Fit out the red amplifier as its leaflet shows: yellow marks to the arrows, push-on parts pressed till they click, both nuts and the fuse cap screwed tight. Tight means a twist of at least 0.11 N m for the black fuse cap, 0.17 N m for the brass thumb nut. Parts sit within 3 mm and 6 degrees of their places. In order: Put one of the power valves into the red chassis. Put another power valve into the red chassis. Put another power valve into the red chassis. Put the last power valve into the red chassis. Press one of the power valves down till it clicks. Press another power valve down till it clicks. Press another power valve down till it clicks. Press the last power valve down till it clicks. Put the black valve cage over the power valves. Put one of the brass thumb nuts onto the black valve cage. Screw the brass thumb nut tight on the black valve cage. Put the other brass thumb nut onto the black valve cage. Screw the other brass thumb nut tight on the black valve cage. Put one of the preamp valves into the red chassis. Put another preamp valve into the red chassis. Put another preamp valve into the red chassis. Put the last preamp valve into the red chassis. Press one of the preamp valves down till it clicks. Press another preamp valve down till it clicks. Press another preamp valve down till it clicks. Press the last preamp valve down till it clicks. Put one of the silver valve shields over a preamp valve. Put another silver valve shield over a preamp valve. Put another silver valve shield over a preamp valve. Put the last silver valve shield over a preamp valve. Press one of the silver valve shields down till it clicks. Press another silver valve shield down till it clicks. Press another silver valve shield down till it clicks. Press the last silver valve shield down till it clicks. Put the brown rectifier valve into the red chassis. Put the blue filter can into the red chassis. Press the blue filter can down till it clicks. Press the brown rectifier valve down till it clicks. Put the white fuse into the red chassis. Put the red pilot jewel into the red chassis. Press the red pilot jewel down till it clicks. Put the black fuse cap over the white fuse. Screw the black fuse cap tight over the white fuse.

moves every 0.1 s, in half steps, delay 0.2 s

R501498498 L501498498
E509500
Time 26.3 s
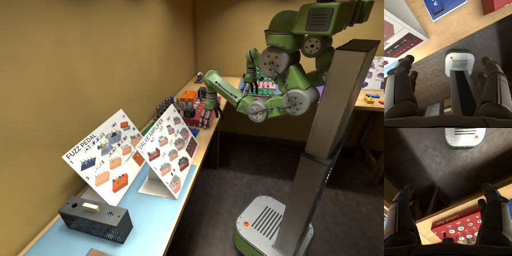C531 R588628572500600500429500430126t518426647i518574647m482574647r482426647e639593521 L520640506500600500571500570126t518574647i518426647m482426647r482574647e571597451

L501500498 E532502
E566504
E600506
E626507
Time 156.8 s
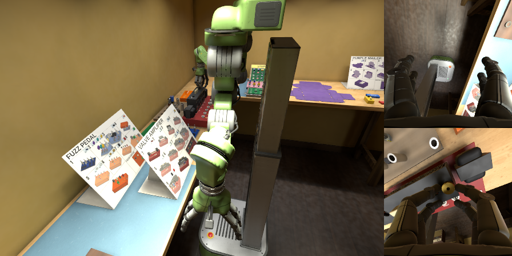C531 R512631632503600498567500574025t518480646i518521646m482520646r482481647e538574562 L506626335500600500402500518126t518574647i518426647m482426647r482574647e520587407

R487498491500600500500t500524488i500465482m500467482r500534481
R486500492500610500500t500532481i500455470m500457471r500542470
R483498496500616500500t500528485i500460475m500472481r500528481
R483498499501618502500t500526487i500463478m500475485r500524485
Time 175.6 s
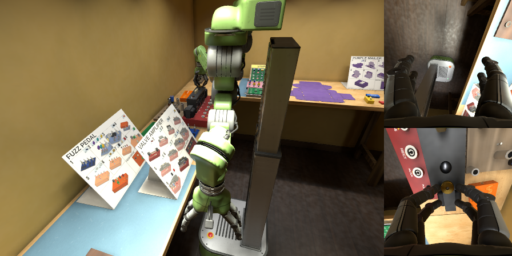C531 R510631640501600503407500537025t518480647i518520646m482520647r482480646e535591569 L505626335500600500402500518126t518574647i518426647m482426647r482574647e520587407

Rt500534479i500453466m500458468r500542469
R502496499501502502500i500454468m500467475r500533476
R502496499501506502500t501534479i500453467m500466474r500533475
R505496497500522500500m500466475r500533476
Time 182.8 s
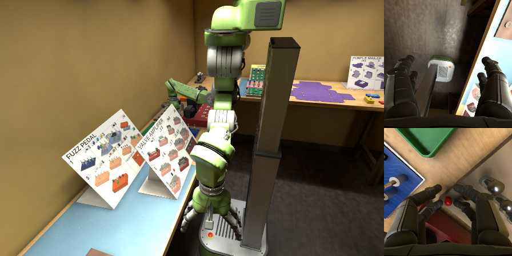C531 R460668570500600500449500586022t518481647i518519646m482520646r482480647e528615535 L505627335500600500402500518126t518574647i518426647m482426647r482574647e520587407

Rm500494500r500506500
Rt500505500i500495500m500494500r500506500
Rt500505500i500494500m500494500r500506500
Rt500505500i500494499m500499499r500501499
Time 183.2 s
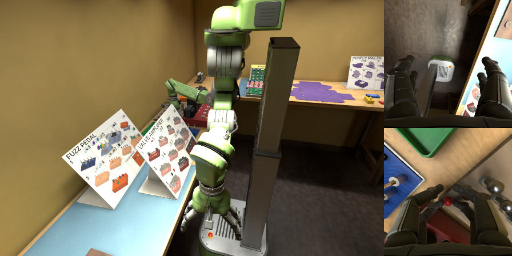C531 R459668570500600500449500586015t518485647i518516647m482516647r482484647e528615535 L505627335500600500402500518126t518574647i518426647m482426647r482574647e520587407

Rt500505500i500494500
Rt500505500i500494500
Rt500505500i500495500
Rt500501499i500498499m500497499r500503499
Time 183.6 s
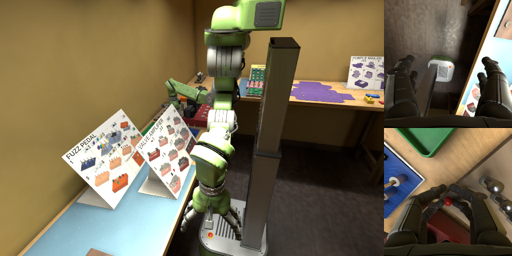C531 R460668570500600500449500586002t518491647i518509647m482516647r482484647e528615535 L505627335500600500402500518126t518574647i518426647m482426647r482574647e520587407

Rt500503498i500494497m500492498r500508498
Rt500504497i500493496m500490497r500510497
Rm500491497r500509497
Rt500501499i500497498m500495498r500505498
hold
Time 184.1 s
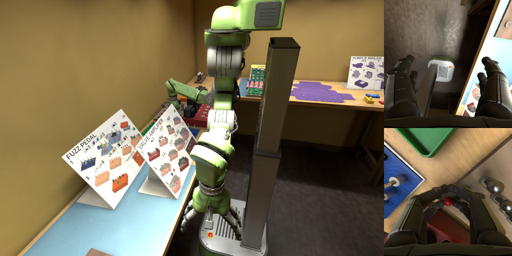C531 R459668570500600500449500586000t518494646i518506646m482515647r482485647e528615535 L505627335500600500402500518126t518574647i518426647m482426647r482574647e520587407

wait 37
R503496501
R502482503
R503462512499502498500
R511438533501502497500
R519424557501496497500
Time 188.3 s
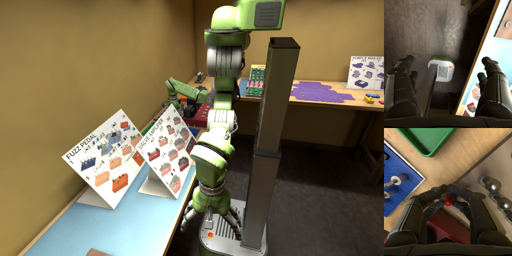C531 R460666571500600500449500586000t518493646i518506645m482515646r482485646e528615535 L505627335500600500402500518126t518574647i518426647m482426647r482574647e520587407

R527432580502482499500
R533448600500468500500
R538468616498458501500
R539482625498454501500
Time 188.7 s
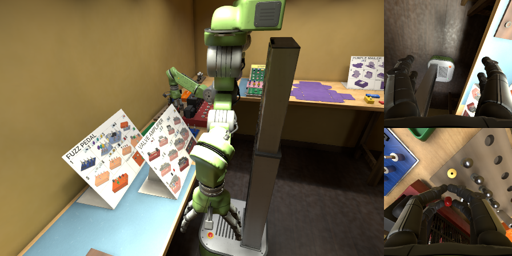C531 R463652584501600501442499582000t518493646i518506645m482515646r482485646e525611540 L505627334500600500402500518126t518574647i518426647m482426647r482574647e520587407

R542496627498454501500
R542506623498458501500
R536520605498466501500
R527532580501474502500
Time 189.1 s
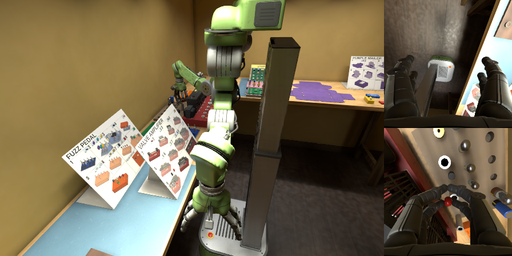C531 R470649606500600499422500562000t518493646i518506645m482515646r482485646e523605553 L505627335500600500402500518126t518574647i518426647m482426647r482574647e520587407

R515552550503484501500
R503566527504494500500
R495562508504502500500
R494546499506508501500
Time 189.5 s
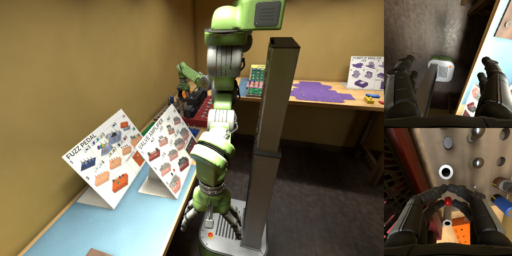C531 R476658625500600498411501546000t518493646i518506645m482515646r482485646e522601564 L506626335500600500402500518126t518574647i518426647m482426647r482574647e520587407

R497526495
R500512496
R501504497500500500500
hold
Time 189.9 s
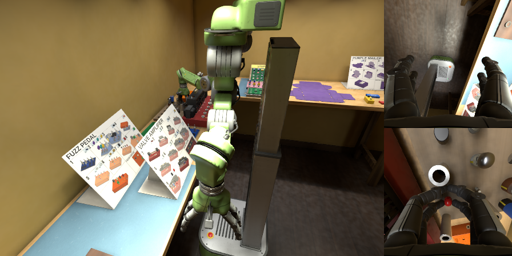C531 R475666626500600500413500549000t518493646i518506645m482515646r482485646e522602564 L505626335500600500402500518126t518574647i518426647m482426647r482574647e520587407

hold
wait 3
R501498497
hold
hold
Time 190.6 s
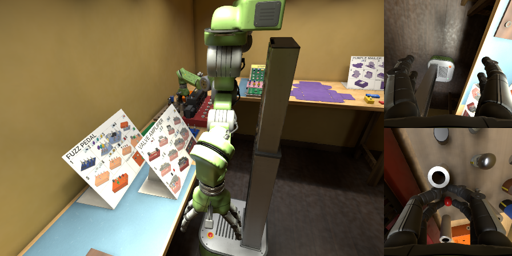C531 R475667625500600500413500549000t518493646i518506645m482515646r482485646e521602564 L505626335500600500402500518126t518574647i518426647m482426647r482574647e520587407

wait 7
R502502499
R502504499
R502506499
hold
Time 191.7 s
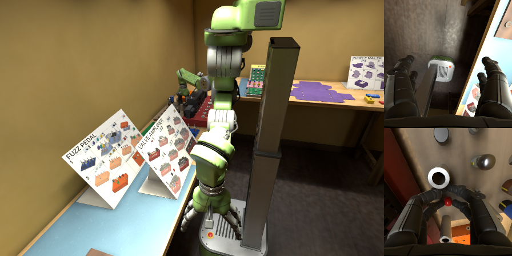C531 R475667625500600500413500549000t518493646i518506645m482515646r482485646e521602564 L505626335500600500402500518126t518574647i518426647m482426647r482574647e520587407

hold
hold
Ri500498499
Rt500497500i500502500m500498499r500502499
Rt500491501i500510501m500503500r500497500
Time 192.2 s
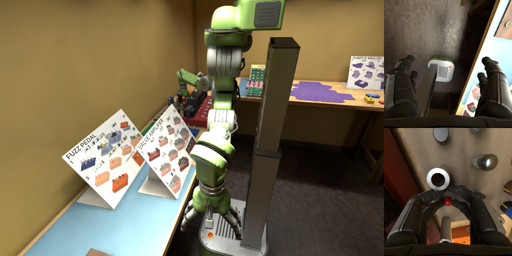C531 R475668625500600500413500549000t518493646i518506645m482515646r482485646e521602564 L505626335500600500402500518126t518574647i518426647m482426647r482574647e520587407

Rt500487501i500514501m500505500r500494500
Rm500506500r500494500
Rm500504500
Rr500498500
hold
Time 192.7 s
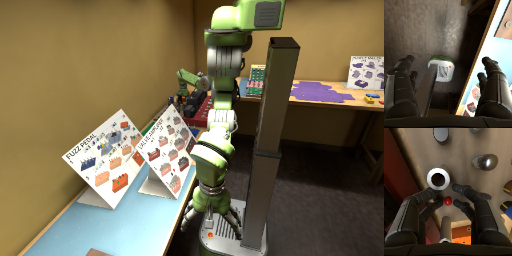C531 R475668625500600500413500549020t518481647i518518646m482519646r482481646e521602564 L505626335500600500402500518126t518574647i518426647m482426647r482574647e520587407

hold
hold
R502484499t500497500i500503500m500502500r500498500
R502464499
R501440494498488501500m500502500
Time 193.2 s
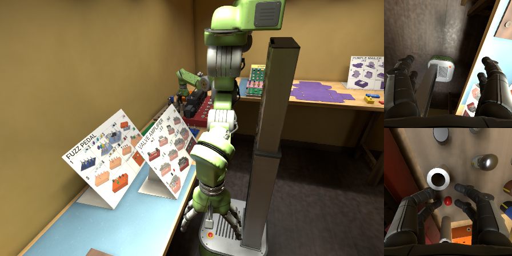C531 R475668625500600500413500549025t518480647i518521647m482521646r482479647e521602564 L505626335500600500402500518126t518574647i518426647m482426647r482574647e520587407

R501428483498476501500
R493432467500468500500
R484448444500462500500
R475464416500446500500
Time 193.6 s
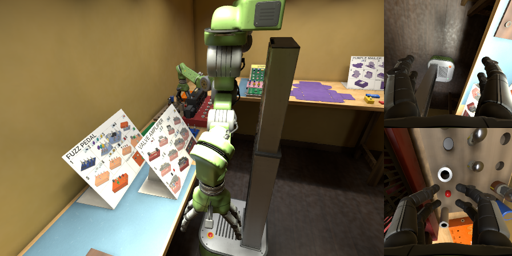C531 R474655623499600500408499539031t518477647i518523647m482523647r482477647e522602563 L505626335500600500402500518126t518574647i518426647m482426647r482574647e520587407

R468476393499430498500
R465488380499420498500
R464494376499414498500
R464498376499410498500
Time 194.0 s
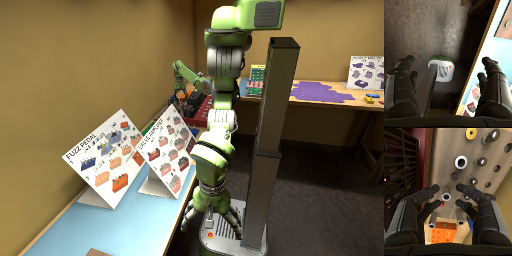C531 R469648605499600500400499497031t518477647i518523647m482523647r482477647e522604554 L505626335500600500402500518126t518574647i518426647m482426647r482574647e520587407

R464498376500410500500
R465500378500410500500
R465500378497410499500
R465498378497410499500
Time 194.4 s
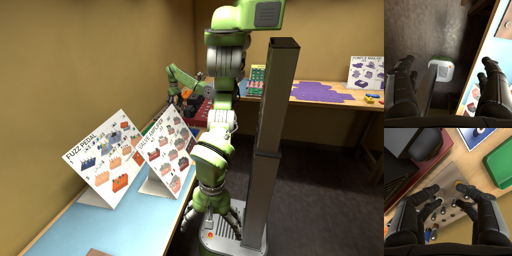C531 R461648579500600501422500438031t518477647i518523647m482523647r482477647e524606541 L505627335500600500402500518126t518574647i518426647m482426647r482574647e520587407

R465498378497410499500
R464496379500410500500
R465492380498410501500
R466486379498410501500
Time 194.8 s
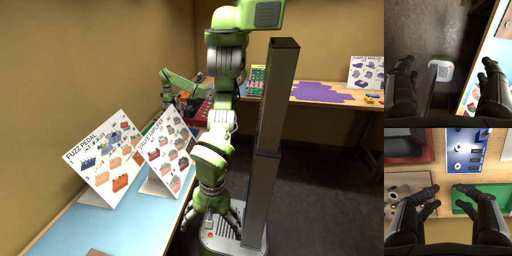C531 R453647553500600501476501403031t518477647i518523647m482523647r482477647e524606532 L505627335500600500402500518126t518574647i518426647m482426647r482574647e520587407

R467482381498412501500
R469482392498420501500
R473486408497430499500
R481494432497448499500
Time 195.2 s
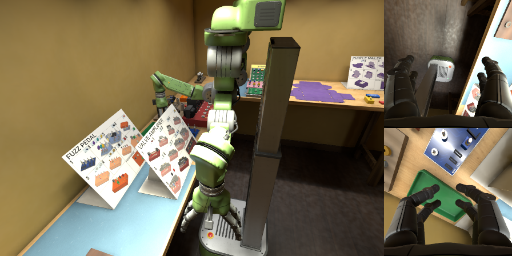C531 R445645528500600501540501408031t518477647i518523647m482523647r482477647e520603524 L505627334500600500402500518126t518574647i518426647m482426647r482574647e520587407

R489500457498466501500
R497502481498484501500
hold
hold
